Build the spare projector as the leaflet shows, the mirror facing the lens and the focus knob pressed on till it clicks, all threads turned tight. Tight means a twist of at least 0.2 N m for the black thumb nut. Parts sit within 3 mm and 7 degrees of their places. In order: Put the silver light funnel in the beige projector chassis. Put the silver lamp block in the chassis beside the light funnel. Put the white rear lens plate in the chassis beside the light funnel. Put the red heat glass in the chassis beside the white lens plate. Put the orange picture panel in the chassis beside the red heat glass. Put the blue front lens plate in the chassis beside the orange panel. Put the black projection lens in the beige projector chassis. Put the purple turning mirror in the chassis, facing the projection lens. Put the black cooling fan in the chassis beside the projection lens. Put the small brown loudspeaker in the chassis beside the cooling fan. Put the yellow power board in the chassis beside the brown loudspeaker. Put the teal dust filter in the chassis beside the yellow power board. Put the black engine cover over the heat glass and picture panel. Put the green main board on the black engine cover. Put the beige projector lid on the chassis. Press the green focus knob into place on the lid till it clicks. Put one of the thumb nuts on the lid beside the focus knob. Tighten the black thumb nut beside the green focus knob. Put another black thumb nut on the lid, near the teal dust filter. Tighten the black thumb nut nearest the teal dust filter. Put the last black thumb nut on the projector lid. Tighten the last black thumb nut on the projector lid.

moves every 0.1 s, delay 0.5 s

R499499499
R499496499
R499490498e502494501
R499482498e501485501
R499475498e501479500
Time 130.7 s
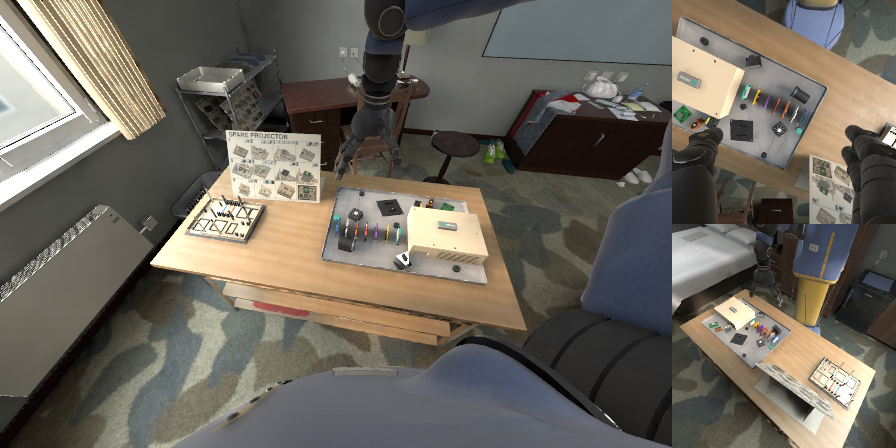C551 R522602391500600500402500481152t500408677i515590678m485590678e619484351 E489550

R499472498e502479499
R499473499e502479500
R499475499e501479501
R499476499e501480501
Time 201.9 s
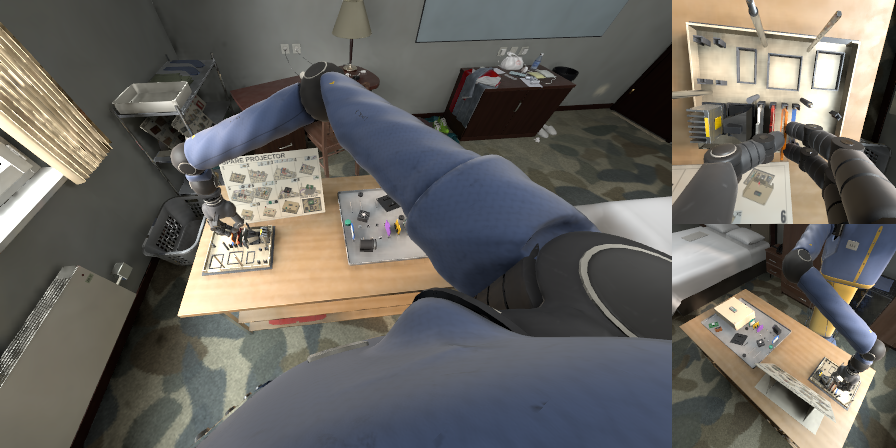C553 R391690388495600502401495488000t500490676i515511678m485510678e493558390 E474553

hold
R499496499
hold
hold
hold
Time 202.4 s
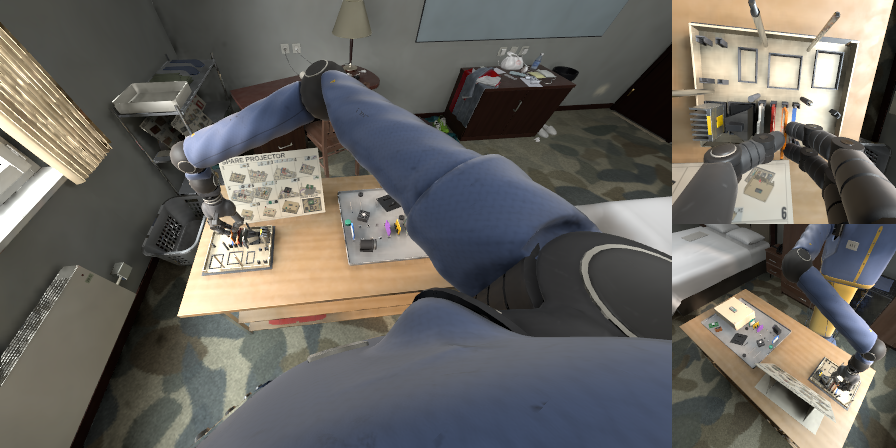C553 R391688388495600502401495488000t500490676i515511678m485510678e494556390 E474553

hold
Rt500511495i500490496
hold
hold
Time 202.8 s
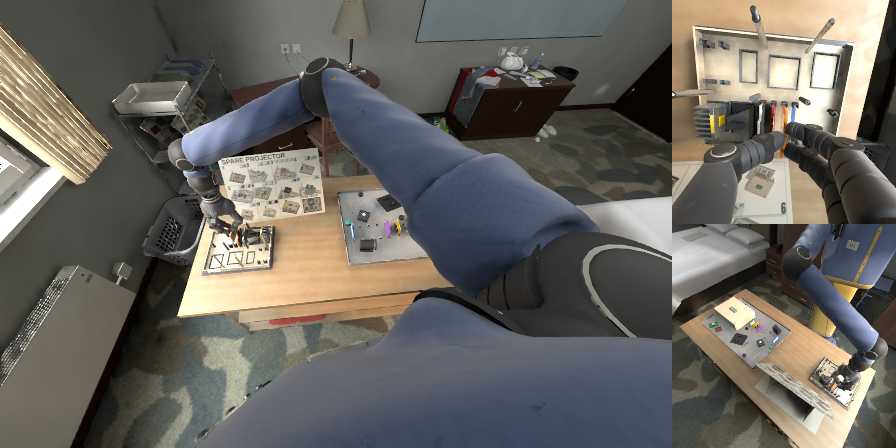C553 R391687388495600502401495488000t500490676i515511678m485510678e494556390 E474553

R500500498500500501500
R500501498499499502500
R500502499499498502500
R500502499499498502500
R500504498
R500505498500500501500
R499506498500500501500
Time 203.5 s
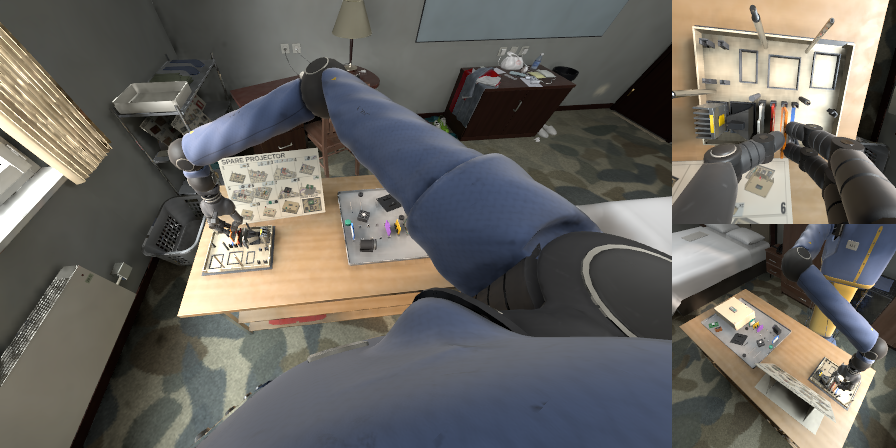C553 R391687388494600501401495488000t500490676i515511678m485510678e495557391 E474553

R500505499
R500503499
hold
hold
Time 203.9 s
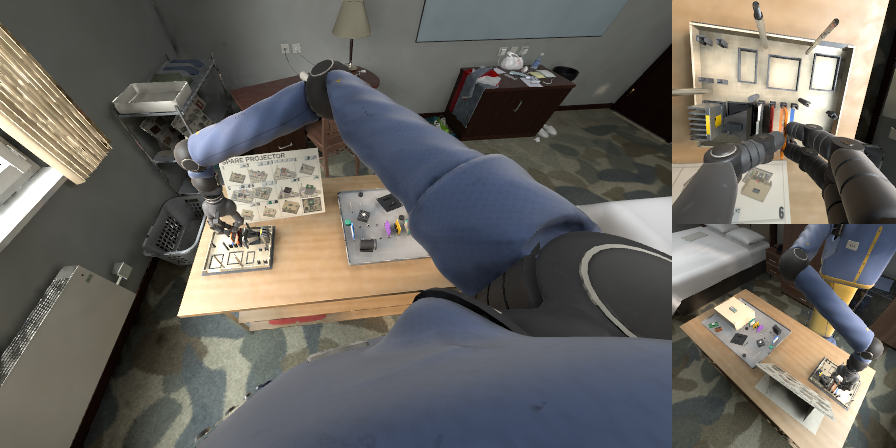C553 R391689388492600500401492486000t500490676i515511678m485510678e497558391 E474553

hold
hold
R499502499500500499500
R498505499501500497500
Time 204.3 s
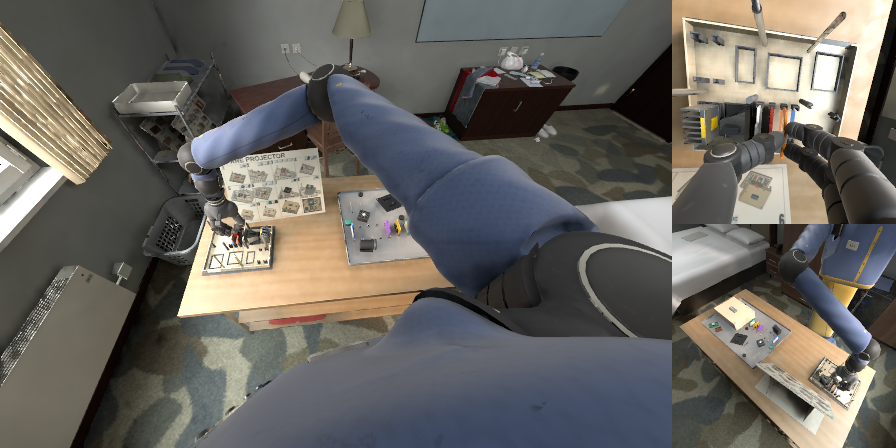C553 R391691388491600500401491486000t500490676i515511678m485510678e497560391 E474553

R498506499501500497500
R498504499501500497500
R499502499
hold
hold
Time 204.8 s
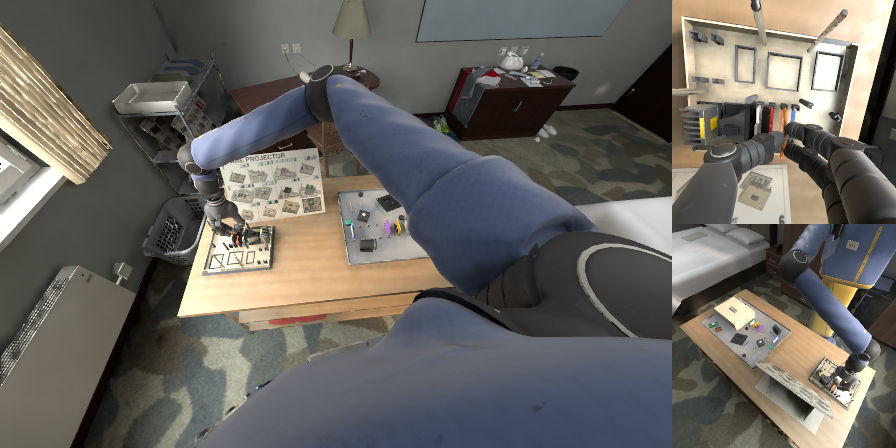C553 R391692388493600500401493486000t500490676i515511678m485510678e495560390 E474553

hold
hold
Rt500500501i500504500m500504500
Rt500501500
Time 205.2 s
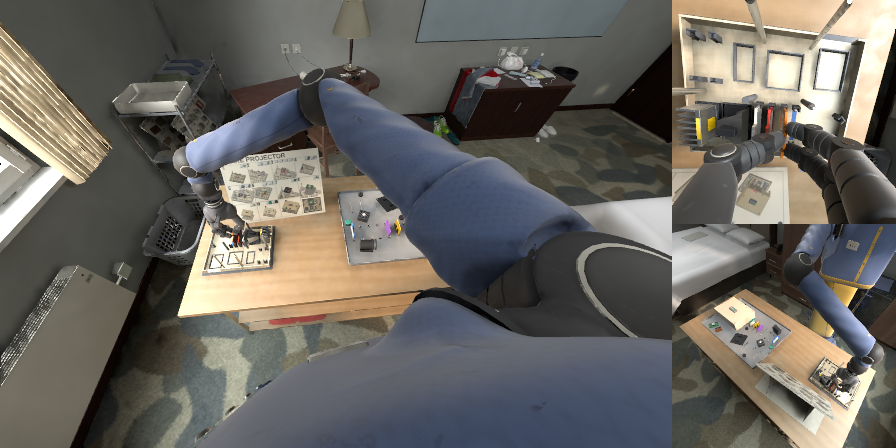C553 R390693388496600501401496486000t500490676i515511678m485510678e492561389 E474553

Rt500500499
Rt500500499i500504499m500504499
Rt500499500i500504500m500504500
Ri500502500m500504500
hold
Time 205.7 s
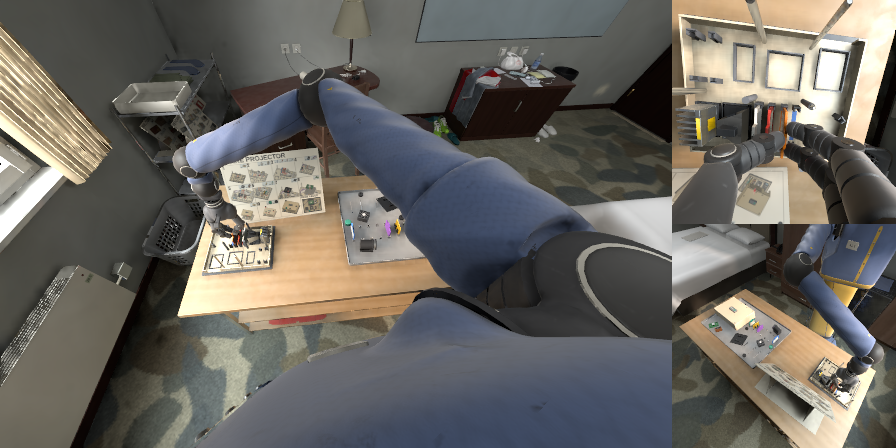C553 R390693388496600501401496486001t500490676i515514678m485513678e492561389 E474553

hold
hold
R500493499
R501486499
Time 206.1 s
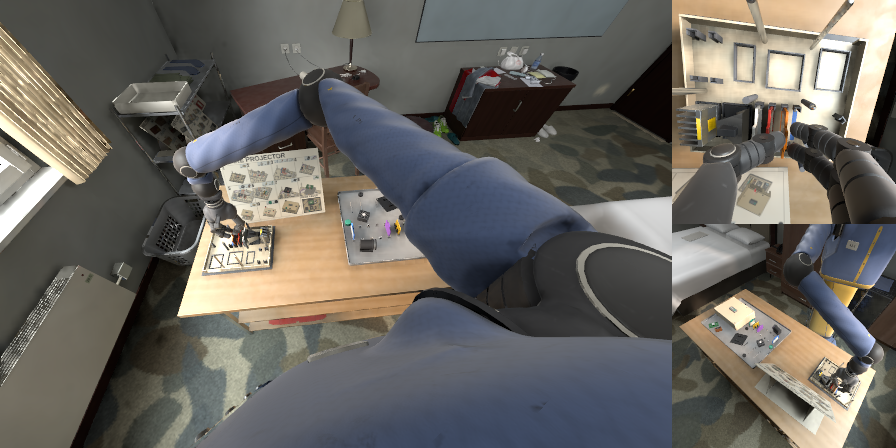C553 R390694388496600501401496486004t500490676i515518678m485517678e492561389 E474553

R503476499e503486503
R509473499e509482505
R524480501e522486510
R540491503i500501500e536492514
R555498504499500499500
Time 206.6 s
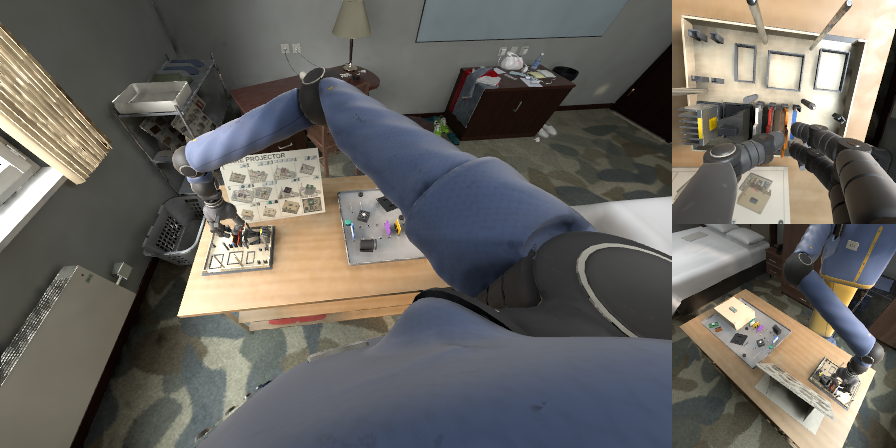C553 R391691388496600501401496486006t500489676i515518678m485518678e493559390 E474553

R562497505499501499500
R566499505
R566498504
R566497504
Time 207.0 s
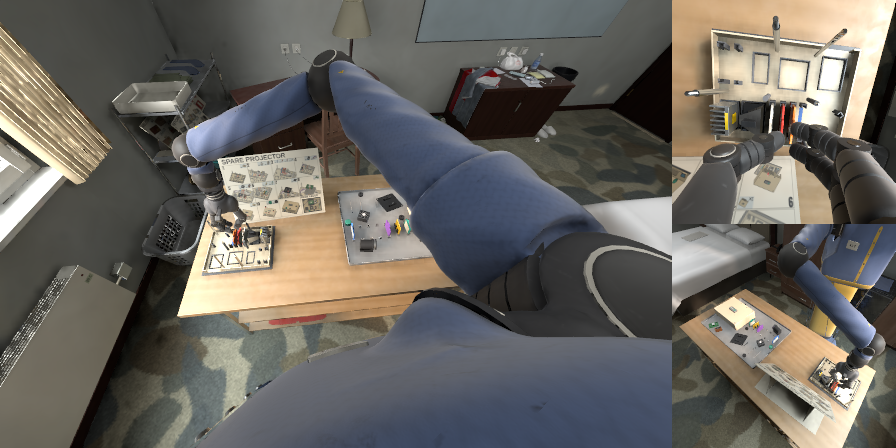C553 R400684389495600501401496486006t500489676i515518678m485518678e503553394 E474553

R566497505500500498500e557491506
R566498505499501498500e556489503
R565498504499501498500e559492501
R566497505e562494498
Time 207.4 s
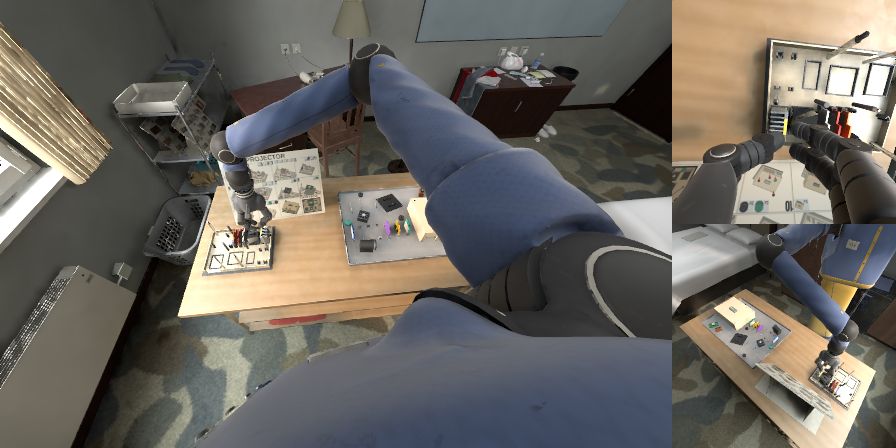C553 R423684391496600501401496487006t500489676i515518678m485518678e521552399 E474553

R567498505e563495495
R566498505e562497491
R566498505500501498500e562499489
R566498504e560499486
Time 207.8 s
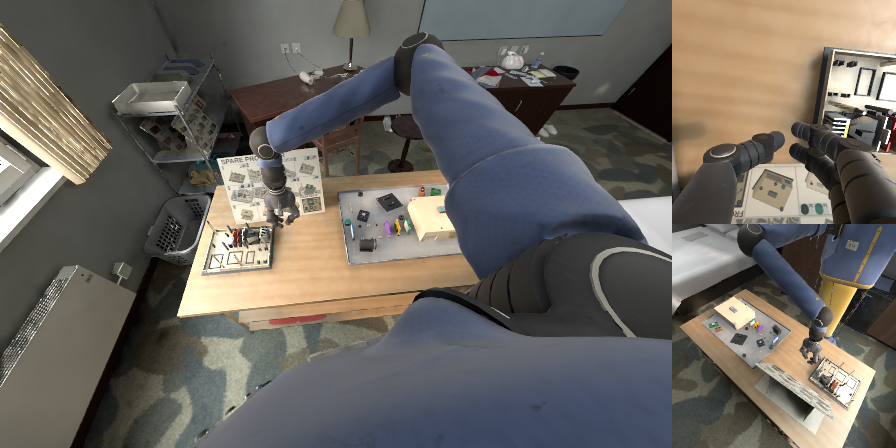C553 R454682393497600500401497488006t500489676i515518678m485518678e553548401 E474553

R564496505e561496483
R559500503e554499482
R551498503499501499500
R541497503
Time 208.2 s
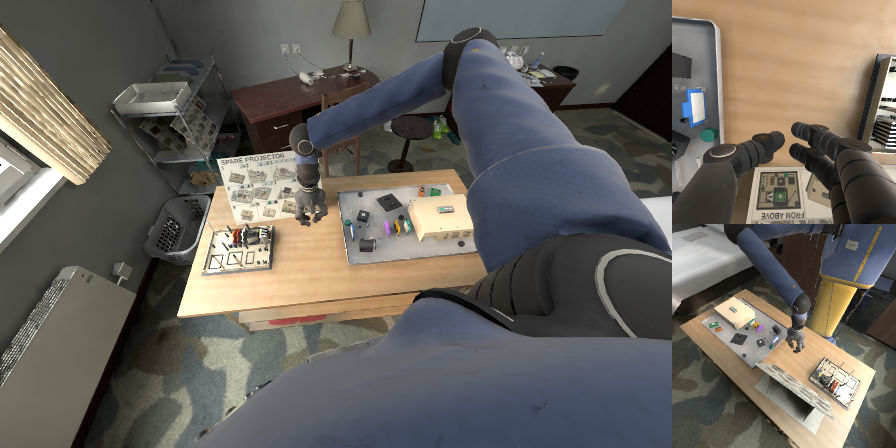C553 R478681395497600500401497488006t500489676i515518678m485518678e572544399 E474553

R532498502
R521498501
R513499500
hold
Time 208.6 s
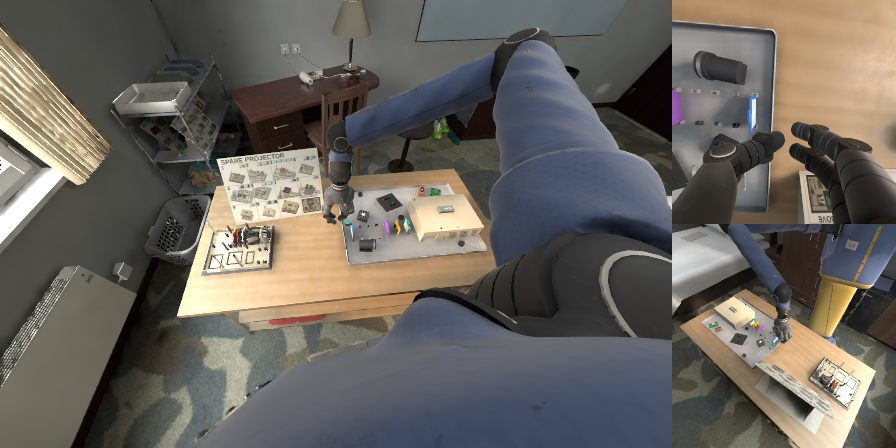C553 R506682397498600500401498489006t500489676i515518678m485518678e602544390 E474553

hold
R499498498
hold
hold
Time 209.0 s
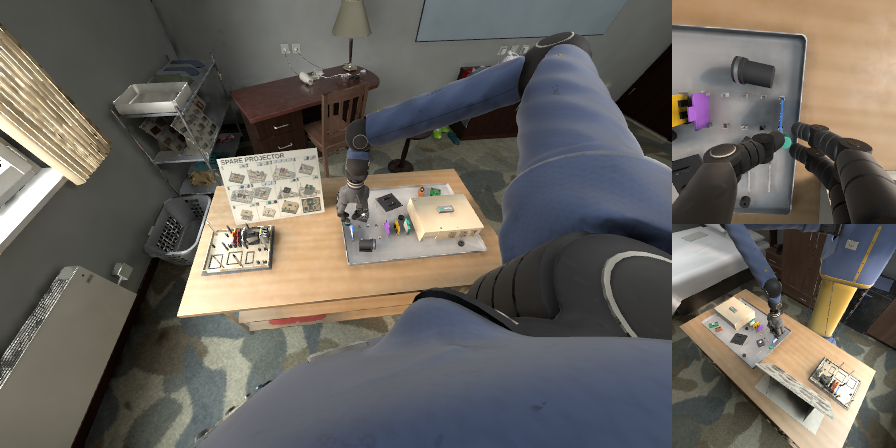C553 R516681398498600500401498489006t500489676i515518678m485518678e612545386 E474553

hold
R499503497500500499500t500490500
R499510496e494505503
R499518493501500499500e492509504
R500523492501500499500e495511503
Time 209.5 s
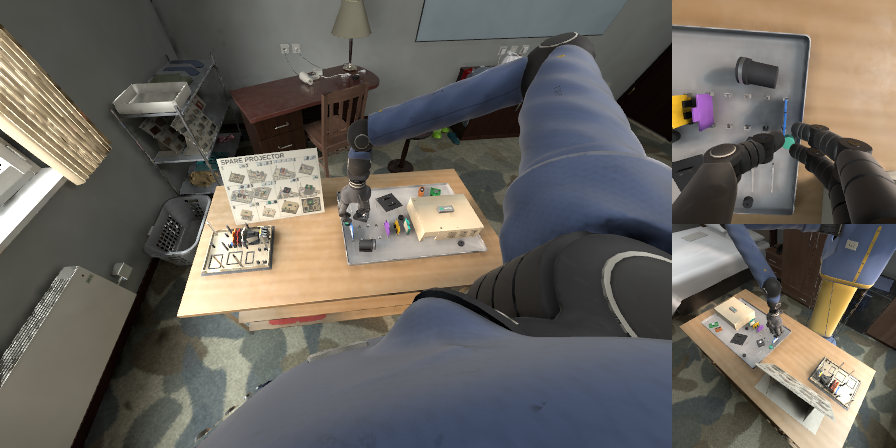C553 R517681398499600500401499489006t500489676i515518678m485518678e612545386 E474553

R501523493
R500519496
R500512498
R499507498
R499503499
